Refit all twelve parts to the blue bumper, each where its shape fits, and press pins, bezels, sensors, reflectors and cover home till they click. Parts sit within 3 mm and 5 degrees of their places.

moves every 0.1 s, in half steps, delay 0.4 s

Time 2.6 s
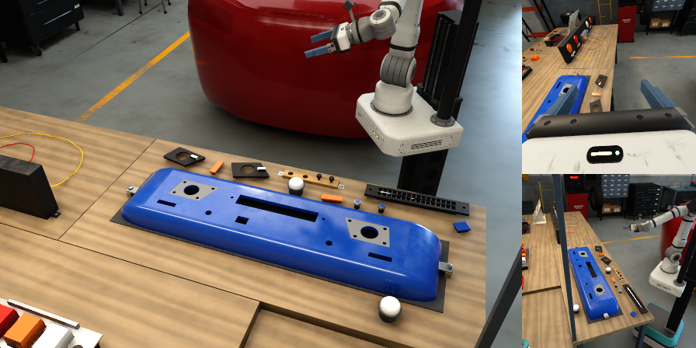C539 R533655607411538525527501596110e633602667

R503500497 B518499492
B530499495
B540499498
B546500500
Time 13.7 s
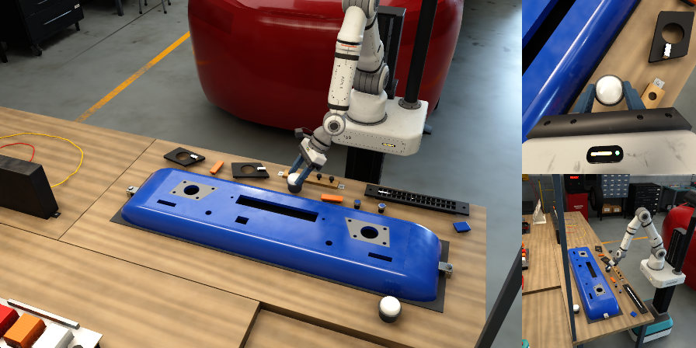C539 R521746554446583485474500597050e574613599

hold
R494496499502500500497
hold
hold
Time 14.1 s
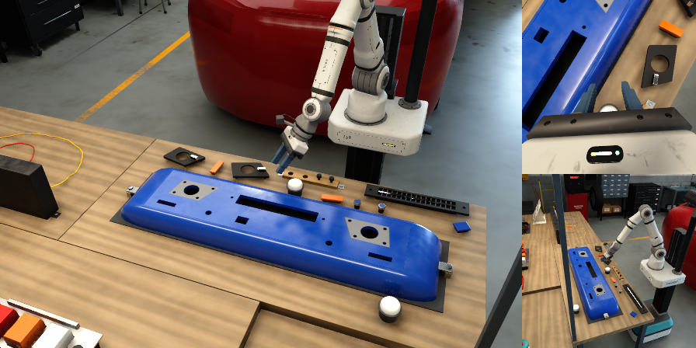C539 R503734551446583487479501598042e570612604

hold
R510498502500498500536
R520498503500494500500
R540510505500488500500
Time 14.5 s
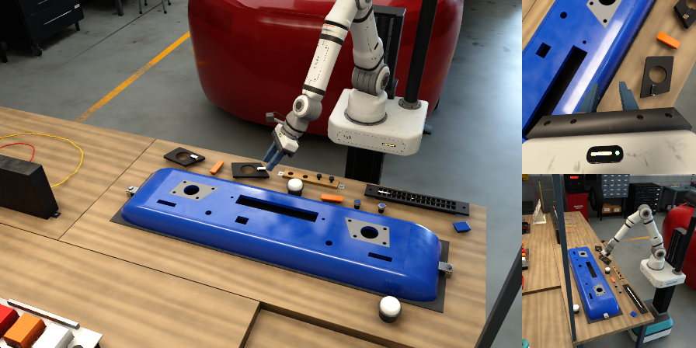C539 R501733550446583488479500598035e570613603

R557524509500484502500
R573538513498482500500
R577542512498482500500
R575542511500482500500
